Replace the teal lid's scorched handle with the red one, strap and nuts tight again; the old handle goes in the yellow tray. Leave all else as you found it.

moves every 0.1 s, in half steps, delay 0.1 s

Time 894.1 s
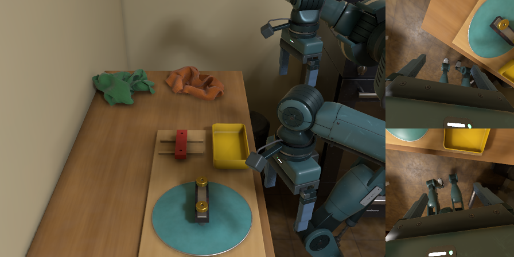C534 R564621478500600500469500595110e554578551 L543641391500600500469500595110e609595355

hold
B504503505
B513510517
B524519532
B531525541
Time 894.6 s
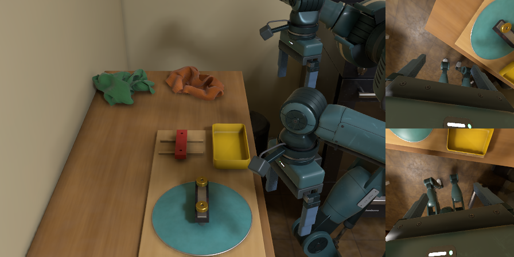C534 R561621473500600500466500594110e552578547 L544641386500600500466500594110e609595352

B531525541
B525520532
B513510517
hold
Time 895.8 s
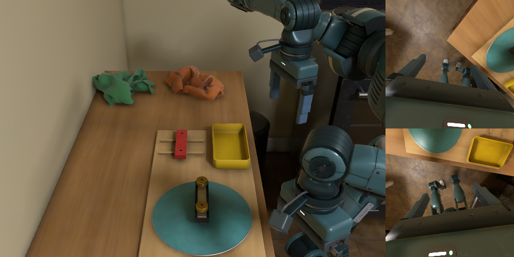C534 R553622449500600500471500596101e535578521 L546641361500600500456500590110e615595334

R464522478500606500494e503488488
R463522477500610500500e502488485
R462522474500612500494e499490483
R462522474499612502500e500490481
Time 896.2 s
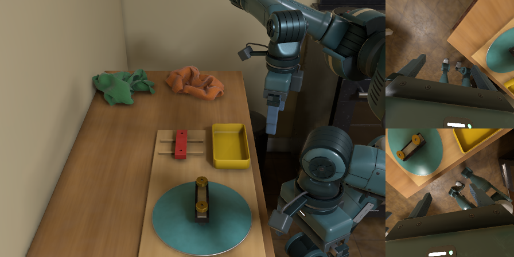C534 R545627444500600501544499590088e535576518 L545641361500600500456500590110e615595334

R464522475499612502493e500492481
R463522477500612500500e501492479
R463522477500612500493e500492477
R464522475499612502500e500492474
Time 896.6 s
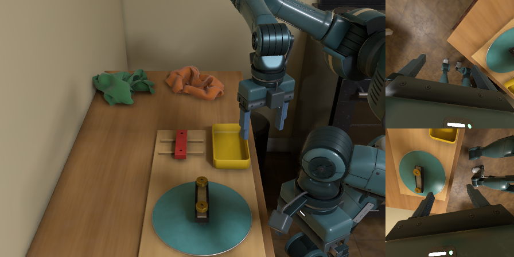C534 R538631439501600500595499530075e535574514 L546641361500600500456500590110e615595334

R464522475499612502494e500492474
R464522475500612500500e501492472
R464522475500612500494e502492471
R463520477499610502500e502492471
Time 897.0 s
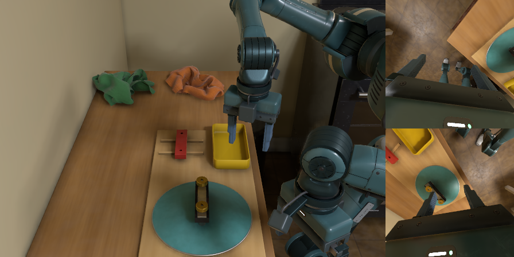C534 R530636433501600500588499453062e535572508 L545641361500600500456500590110e615595334

R464520478499612502493
R465522476499612502500
R465522476500612500493
R467522477500612500500
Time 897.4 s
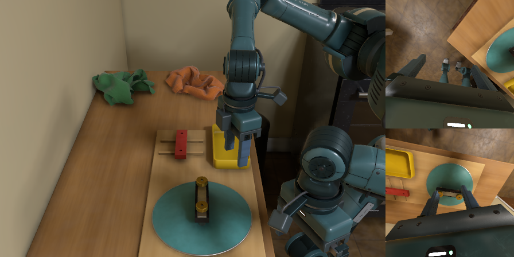C534 R523640428500600500528500404049e535571501 L545641361500600500456500590110e615595334

R469522478499612502496e506494464
R468524480499608502500e506494464
R466524479499604502500
R464530475500604500500
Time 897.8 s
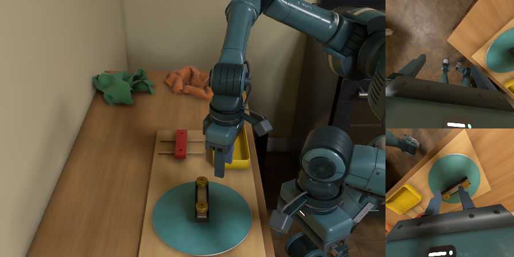C534 R516645424500600500451500413042e536571494 L546641361500600500456500590110e615595334

R460536473499606502500e494532461
R465534476497594501500
R475528484497574501500
R486514492500542500500
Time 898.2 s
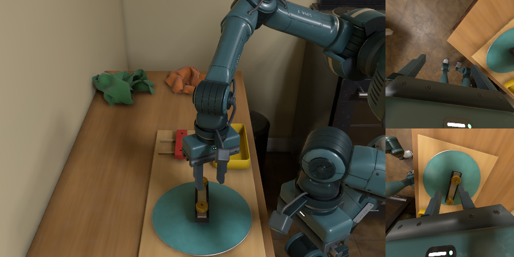C534 R509652419500600500407500464042e535576486 L545641361500600500456500590110e616595334

hold
hold
R500500500
R498502499
R496516495
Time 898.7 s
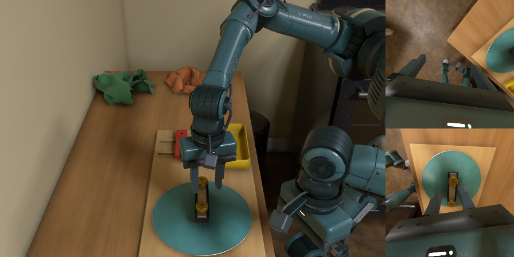C534 R508653418500600500403500476042e535577484 L545641361500600500456500590110e615595334

R493532493500500500497
R489546491
R487550490
R493544493
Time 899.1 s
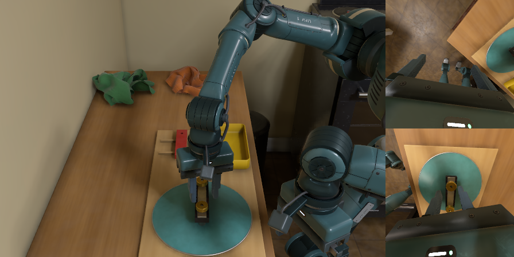C534 R506660417500600500403501476039e535580481 L545641361500600500456500590110e615595334

R497534498
R500520500499500502500
R500510500
hold
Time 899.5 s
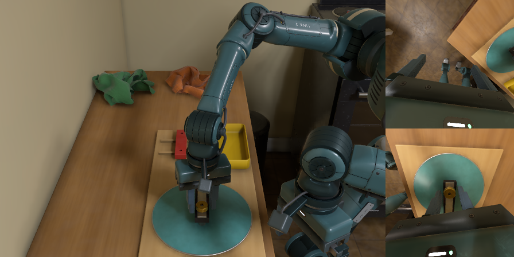C534 R505666416500600500403500476039e534585479 L545641361500600500456500590110e615595334

hold
R500500500500500500478
hold
hold
hold
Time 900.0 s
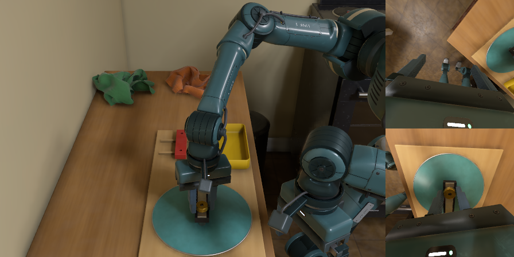C534 R505666416500600500403500476026e534585480 L545641361500600500456500590110e615595334

hold
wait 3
R500502500500492500500
R500504500500482500500
R500504500500472500500
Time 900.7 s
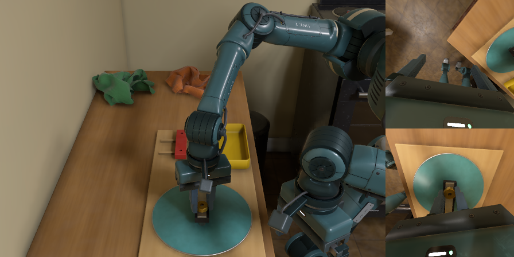C534 R505666416500600500404500473025e534585480 L546641361500600500456500590110e615595334

R503504499500464500500
R503504499500456500500
R503504499500452500500
R503504499500450500500
